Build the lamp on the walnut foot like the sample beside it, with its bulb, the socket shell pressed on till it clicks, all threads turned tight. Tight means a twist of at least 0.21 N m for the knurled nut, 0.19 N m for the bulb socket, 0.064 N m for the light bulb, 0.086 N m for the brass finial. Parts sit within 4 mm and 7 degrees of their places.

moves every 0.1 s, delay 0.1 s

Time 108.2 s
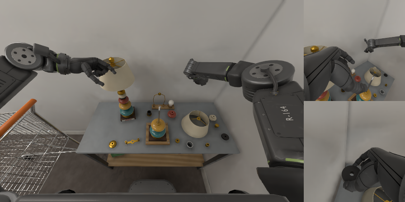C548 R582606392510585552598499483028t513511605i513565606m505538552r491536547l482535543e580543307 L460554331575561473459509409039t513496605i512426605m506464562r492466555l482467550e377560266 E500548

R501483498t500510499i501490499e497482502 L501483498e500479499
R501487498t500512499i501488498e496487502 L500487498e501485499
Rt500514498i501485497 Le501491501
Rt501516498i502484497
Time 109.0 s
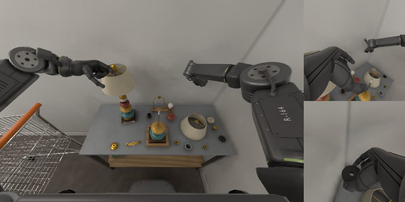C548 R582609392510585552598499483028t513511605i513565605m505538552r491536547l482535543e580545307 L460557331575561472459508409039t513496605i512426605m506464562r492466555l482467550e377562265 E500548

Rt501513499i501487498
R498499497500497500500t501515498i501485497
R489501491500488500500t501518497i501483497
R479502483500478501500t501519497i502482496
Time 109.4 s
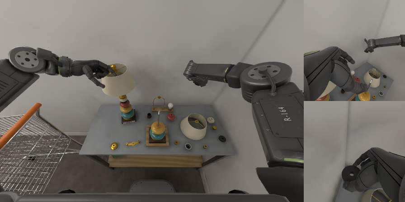C548 R581609392508585552599499486028t513511605i512564605m505538552r491536547l482535543e581545307 L460557331575561472459508409039t513496605i512426605m506464562r492466555l482467550e377562265 E500548

R471503476499469502500t501517497i502483497
R465501471499464502500t501519497i503481496
R461500468498462503500e535490479
R457497466499462502500e534497479
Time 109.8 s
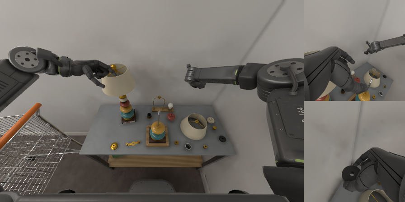C548 R572610386492585552599500516027t513511605i513565605m505538552r491536547l482535543e591539301 L460557331575561472459509409039t513496605i512426605m506464562r492466555l482467550e377562265 E500548

R454494465499462502500
R451490464499461501500e529503480
R447486462499461501500e524501482
R444483460500461501500e518498485
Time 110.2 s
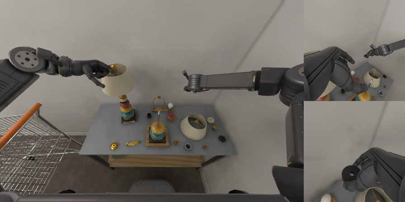C548 R557608375471586542584502554027t513511605i513565605m505538552r491536547l482535543e600539295 L460557331575561472459509409039t513496605i512426605m506464562r492466555l482467550e377562265 E500548

R442480458500461501500
R442481456500462500500
R443482453500462500500
R445485450500463500500
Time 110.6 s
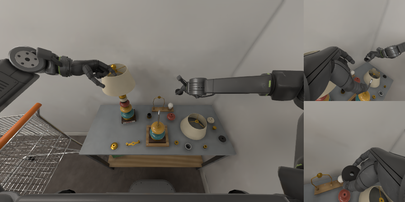C548 R536602360455586525552502585027t513511605i513565605m505538552r491536547l482535543e604537292 L460557331575561472459509409039t513496605i512426605m506464562r492466555l482467550e377562265 E500548

R447488447501464501500
R450491445500465501500e499492498
R453494444500467501500e498492500
R459498448500471501500e494494503
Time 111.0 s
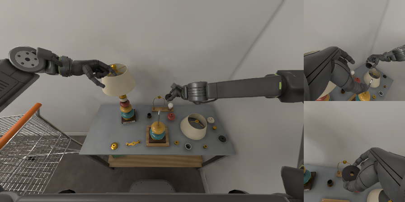C548 R521599345449586509521502598027t513511605i513564605m505538552r491536547l482535543e604534291 L460557331575561472459509409039t513496605i512426605m506464562r492466555l482467550e377562265 E500548

R469507460500478501500
R480513474500486500500
R490513486500492500500t501518497i501482496
Rt501512498i501488498
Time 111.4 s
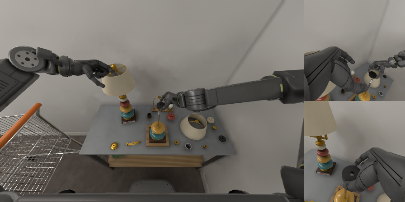C548 R512601333448586498498502600027t513511605i513565605m505538552r491536547l482535543e602536292 L460557331575561472459509409039t513496605i512426605m506464562r492466555l482467550e377562266 E500548

Rt501508499i501491499
Rm500500501
Rt501510499
Rt501512499i501489498
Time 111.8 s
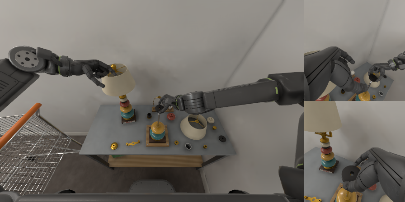C548 R511602332448586497496502600028t514511604i513565605m505538553r491536547l482535543e602536293 L460557331575561472459509409039t513496605i512426605m506464562r492466555l482467550e377562265 E500548

Rt501515498i501486497
R501501499t500517498i501484497
R501503499t501519497i502483497e501509501
R501507499m500500499e503514501
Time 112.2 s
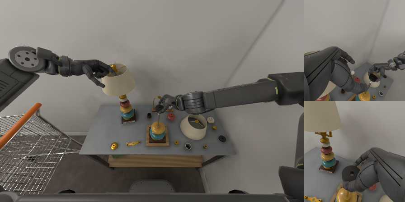C548 R511603332448586496496502600027t514511604i512564605m505538553r491536547l482535543e603537293 L460557331575561472459509409039t513496605i512426605m506464562r492466555l482467550e377562265 E500548

R501509499t500512498i501488498e504517501
R501511498t500508499i500491499e501515502
R500510498
Rt500509499m500500501
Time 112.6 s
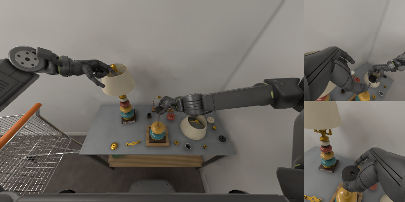C548 R511606332448586496496502600028t514511604i512565605m505538552r491536547l482535543e603542293 L460557331575561472459509409039t513496605i512426605m506464562r492466555l482467550e377562265 E500548

R500504499
R501501499
hold
Rt500510499i501490498
Rt500512499i502488498
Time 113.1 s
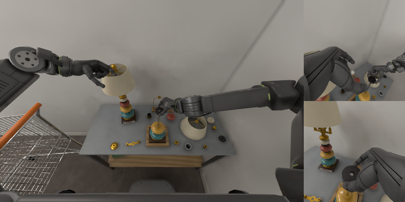C548 R511607332448585497496502600028t514511604i512565605m505538553r491536547l482535543e603543293 L460557331575561472459509409039t513496605i512426605m506464562r492466555l482467550e377562265 E500548

R500504499t500515498i502485497
R500518499t500518498i502483497
R500534499t501519497i502482496m500500499e500531504
R501547499e499544504 Le501500502
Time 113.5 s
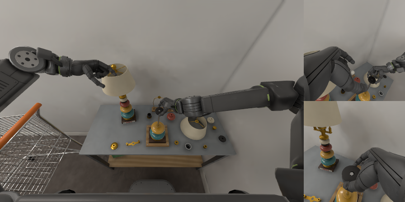C548 R511610332448586496496502600027t513511604i513564605m505538553r491536547l482535543e603546294 L460557331575561472459509409039t513496605i512426605m506464562r492466555l482467550e377562265 E500548

R501554499t501512498i501488498e499551501
R501558498e497556498
R500558498t501510499i501490499e497557494
R500557498t501513498i501489498e500568483
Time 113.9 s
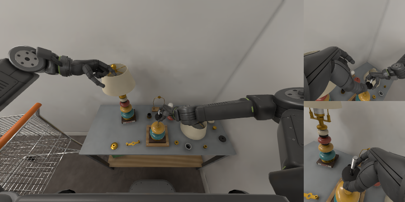C548 R511627332448586496496502600028t513511604i513564605m505538552r491536547l482535543e602562294 L460557331575561472459509409039t513496605i512426605m506464562r492466555l482467550e377561265 E500548

R500551498t500514498i501486497e501574473
R501542498t501516498i502484497e501569468
R502531499t501518497i502483497e500553472
R502518499t502520497i502482496e499532481
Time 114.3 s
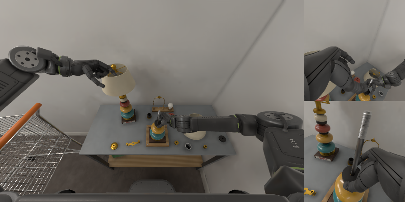C548 R510643332448586496495502600028t513511604i513564605m505538552r491536547l482535543e602583286 L460557331574561472459509409039t513496605i512426605m506464562r492466555l482467550e377561265 E500548

Rt501513499i501488498
Rt500503500i500497500
Rt500499500i500501500
Rt500499500i500501500
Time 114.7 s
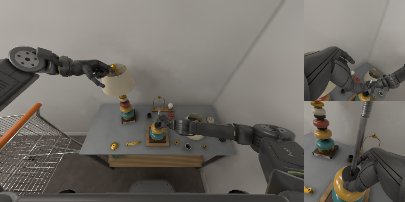C548 R511646332448586496496502600029t513510605i513565605m505538552r491536547l482535543e602587283 L460557331575561472459509409039t513496605i512426605m506464562r492466555l482467550e377562265 E500548

Rt500498500i500502500
Rt500498500i500502500
Rt500494500i500507500m500499502r500500501l500500501
Rt500495500i500507500m500500505r500497503l500500503
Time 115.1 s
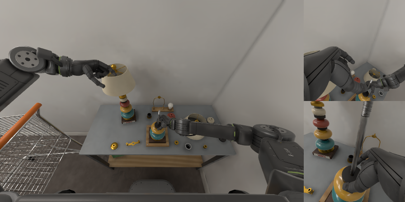C548 R511646332448586497496502600033t513507605i513568605m505538552r491536547l482535543e602587283 L460557331575561472459509409039t513496605i512426605m506464562r492466555l482467550e377562265 E500548

Rt500497500m500500505r500498505l500499503
Rm500500505r500499503l501498505
Ri500501500m500500504r500500502l501498503
Rm500499504r500500502l501499502
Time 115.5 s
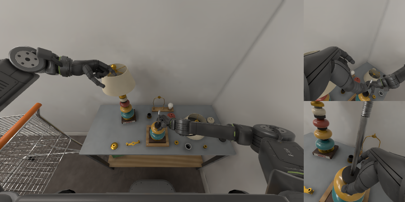C548 R511646332448586497496502600040t513503605i513574605m505537559r492534552l482533548e602587283 L460557331575561472459509409039t513496605i512426605m506464562r492466555l482467550e377562265 E500548

Rl500500502
Rr500500502
Rm500500501r500500502l500500501
hold
Rr500500501
hold
Rt499498500i500503500
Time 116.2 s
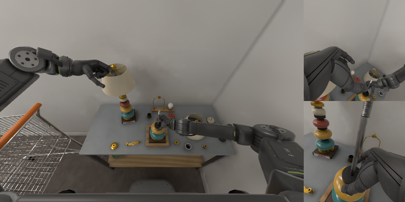C548 R511646332448586497496502600040t513503605i513575605m505537562r492533555l482533550e602587283 L460557331575561472459509409039t513496605i512426605m506464562r492466555l482467550e377562265 E500548

Rt499494500i500508500
Rt500489499i500512499
Rt500489499i500511498
Rt500492499
hold
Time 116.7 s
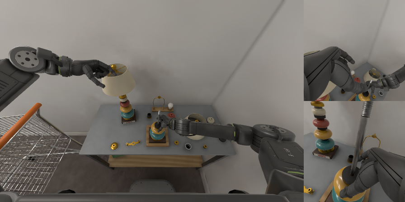C548 R511646332448586497496502600058t513491604i512588604m505537562r492533555l482533550e602587283 L460557331575561472459509409039t513496605i512426605m506464562r492466555l482467550e377562265 E500548

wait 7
R509486500
R519475500499501500500t500507501i500497501
R535476497496504502500t500510499i500492499
R546489494491507503500t500513494i500488493
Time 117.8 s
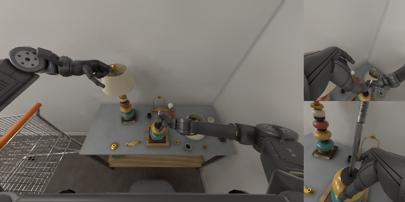C548 R514641332448586496496502600055t513494604i512586605m505537562r492533555l482533550e607583282 L460557331575561472459509409039t513496605i512426605m506464562r492466555l482467550e377561265 E500548

R553512490486510505500t500513487i500488488
R554531491485511505500t500510491i500492492
R548545501490507502500t500504499i501497499m500500499
R538550515498501497500t500499499i500500498m501500500
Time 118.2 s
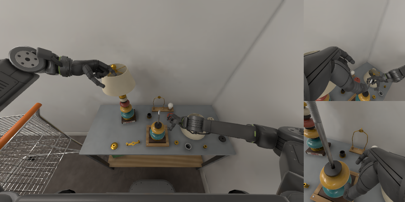C548 R531647330443582490507517598031t513509594i513570596m505537562r492533555l482533550e614580274 L460557331575561473459509409039t513496605i512426605m506464562r492466555l482467550e377562266 E500548

R523546533509493492500t500500498i500501499m501500500
R510541547517489488500t500503499i500496499m500500499r500500499l500500499
R504534556518495489500t500499499i500499498m499500500r500500501l501500500e469537512
R505529560516505493500t500500499i500500499r500500501e465547503
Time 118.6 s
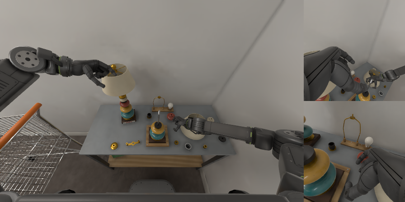C548 R537661343452587496500505600030t513510593i513568594m505537562r492533555l482533549e608585278 L460557331574561473459508409039t513496605i512426605m506464562r492466555l482467550e377562265 E500548

R510523556509518499500t500504498i500497499m500500499r500501499l500500499e466551494
R516518548504527505500t500501499i500501500m500500501r500501500l500500501e467546491
R517513538500529507500t500504499i501497499m500500499r500500499l500500499e472537491
R516509529499526507500t500507499i501493498m500500497r500500498l500500498e475531491
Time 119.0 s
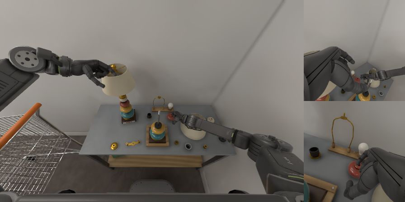C548 R540667358452587510517498598028t513511592i513568593m505536562r492534555l482533550e599599276 L460557331575561472459508409039t513496605i512426605m506464562r492466555l482467550e377561265 E500548

R511505518500518505500t500509498i501490497m500500497l501500498e481522493
Rt500496499i499504499m500500502r500500501l500500501
hold
hold
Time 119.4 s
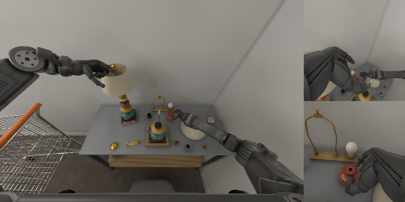C548 R544669364450584519535500594023t513515591i513564591m505536561r492534554l482533549e594604274 L460557331575561472459509409039t513496605i512426605m506464562r492466555l482467550e377561265 E500548

R500500499500501500500r500500501
hold
hold
R498506511
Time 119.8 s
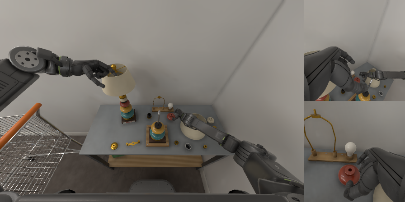C548 R543669364450584519536500593030t513510591i513569591m505537562r492534555l482533550e594605274 L460557331575561472459509409039t513496605i512426605m506464562r492466555l482467550e377561265 E500548

R495514521
R494521526
R494526522
R497526514
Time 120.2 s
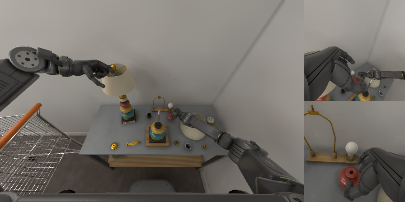C548 R542675371450584519536500593030t513510591i513569591m505537562r492534555l482533550e586606280 L460557331575561473459508409039t513496605i512426605m506464562r492466555l482467550e377562265 E500548

R499524506
R500516501
hold
hold
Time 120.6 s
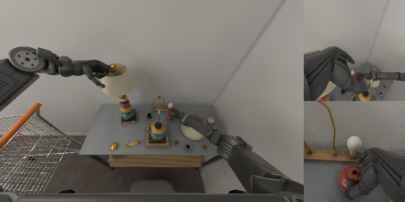C548 R541681373450584519536500593030t513510591i513569591m505537562r492534555l482533550e580607282 L460557331575561472459509409039t513496605i512426605m506464562r492466555l482467550e377561265 E500548

Rt500502500i500497500
Rt500505500i500495500
Ri501495500
Rt501504500i501495500
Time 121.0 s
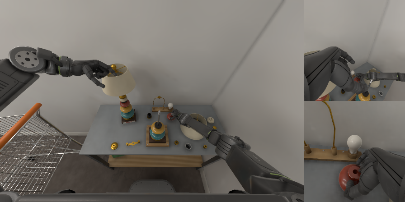C548 R542681373450584520536500593025t513513591i513565591m505536562r492534555l482533550e580607283 L460557331575561472459509409039t513496605i512426605m506464562r492466555l482467550e377562265 E500548

Ri501495500
Rt500502500i500495500
Ri500495500
Rt500502500i500495500
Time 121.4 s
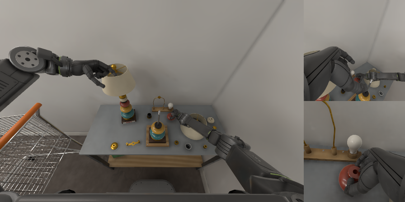C548 R542681373450584520536500593018t513517591i514558592m505536562r492534555l482533550e580607283 L460557331575561472459509409039t513496605i512426605m506464562r492466555l482467550e377562265 E500548

Rt500501499i500498499
Rt500507498i501493497m500500499r500500498l500500499
Rt501513496i502488494m500500497l501500498
Rt501514496i502487494r500500497
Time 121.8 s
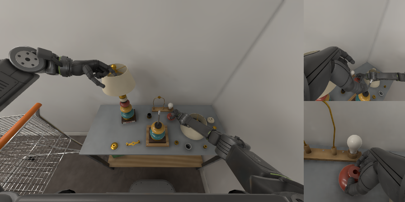C548 R541681373450584520536500593016t514518590i514558591m505537560r492534554l482533549e580607283 L460557331575561472459509409039t513496605i512426605m506464562r492466555l482467550e377562265 E500548

R501499499t502515495i503484493m500500497l501500498
R501491499m500500497r500500498l500500498
R500482499r500500498l500500498
R500476499t500511496i502488495m500500497r500500498l500500498
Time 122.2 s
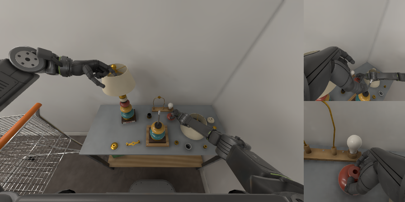C548 R541679373450585519536500593016t515519591i514557592m505537557r492534551l482533546e581607282 L460557331575561472459508409039t513496605i512426605m506464562r492466555l482467550e377561265 E500548

R500476499t499506498i501492497r500500498
R501483498t499507497i501491496m500500498r500500498l500501498
R500490499t500509497i502489496m500501498r500501498
Rt500510496i502488494
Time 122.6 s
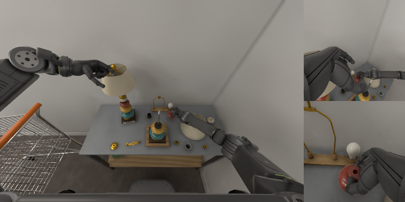C548 R541674373450584520537500593016t514519591i514558592m505537554r492534549l482534544e585605282 L460557331575561472459509409039t513496605i512426605m506464562r492466555l482467550e377561265 E500548

Rt501512496i503486494l500501499
Rt501513495i503485493r499501499
Rt501515494i503484491
R501496499500499500500
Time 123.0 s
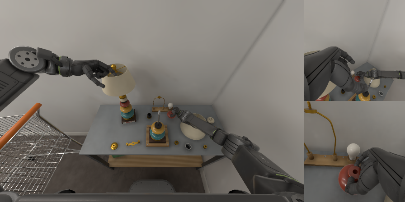C548 R541673373450584519536500593016t514519591i515558592m505538553r491535548l482535543e585605281 L460557331575561472459509409039t513496605i512426605m506464562r492466555l482467550e377561265 E500548

R503481499499495500500i502484492r500501499
R505463499498490500500
R504445497497486500500
R501434493496484499500
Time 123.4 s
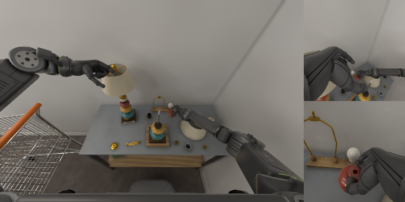C548 R542665373449585515529501596016t514519591i514558592m505538553r491536547l482535543e592598284 L460557331575561472459509409039t513496605i512426605m506464562r492466555l482467550e377561265 E500548

R494429487497484499500
R486427482498485499500
R477429478499488499500
R471432474501490500500
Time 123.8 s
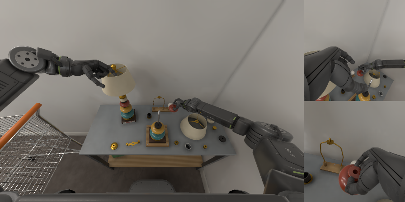C548 R539643369449586505514503599016t514519591i514558592m505538553r491536547l482535543e602585285 L460557331575561472459509409039t513496605i512426605m506464562r492466555l482467550e377561265 E500548

R466435472502492500500
R463437471503493500500
R461437470503494501500
R461438470504495501500
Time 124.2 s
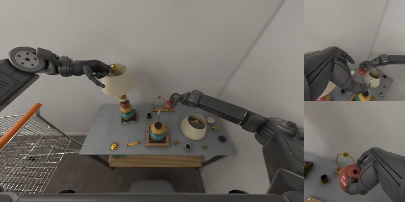C548 R526621360449586503506500600016t514519591i514558592m505538553r491536547l482535543e605579285 L460557331575561472459509409039t513496605i512426605m506464562r492466555l482467550e377561265 E500548

R461438470503495501500
R462438470503494501500
R464441465503493501500
R468447459502491501500
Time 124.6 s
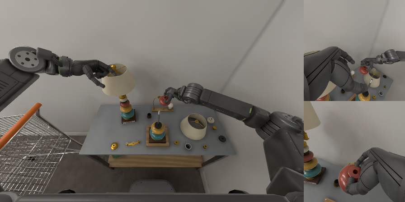C548 R516604352448585503501497600016t514519591i514558592m505538553r491536547l482535543e604575288 L460557331575561472459509409039t513496605i512426605m506464562r492466555l482467550e377561265 E500548

R477459449499488501500
R487474444497486501500
R495492451496487501500
R499506464497490501500
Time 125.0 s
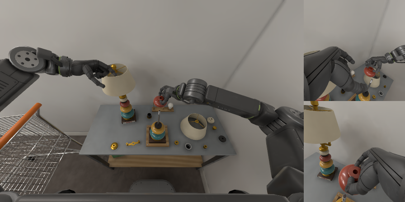C548 R510594336447585496488498599016t514519591i514558592m505538553r491536547l482535543e607571288 L460557331575561472459509409039t513496605i512426605m506464562r492466555l482467550e377561265 E500548

R500511480
hold
R500504496499499500500
hold
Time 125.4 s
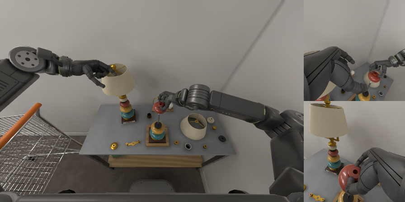C548 R510597331447584492484500599016t514519591i514558592m505538553r491536547l482535543e608572286 L460557331575561472459508409039t513496605i512426605m506464562r492466555l482467550e377562265 E500548

R500499498
hold
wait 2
R500501500
R499503501
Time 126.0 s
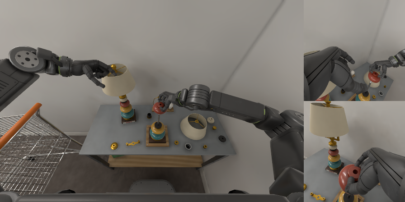C548 R510597331447584491484500599016t514519591i514558592m505538553r491536547l482535543e608572286 L460557331575561472459509409039t513496605i512426605m506464562r492466555l482467550e377561265 E500548

R499506501
R500509501
R501510500
R501511499
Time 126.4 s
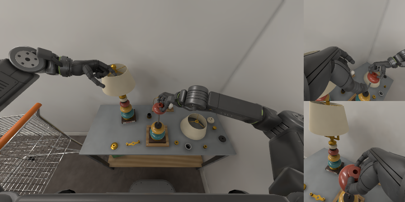C548 R509600332447584491483500599016t514519591i514558592m505538553r491536547l482535543e607573286 L460557331575561472459509409039t513496605i512426605m506464562r492466555l482467550e377561265 E500548

hold
hold
R501501499
hold
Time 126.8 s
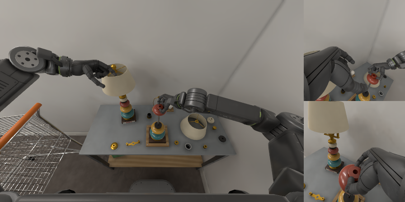C548 R510602332447584491484500599016t514519591i514558592m505538553r491536547l482535543e607574285 L460557331575561472459509409039t513496605i512426605m506464562r492466555l482467550e377561265 E500548

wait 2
R500514499e500503499
R500529499
R500543498
R501551498
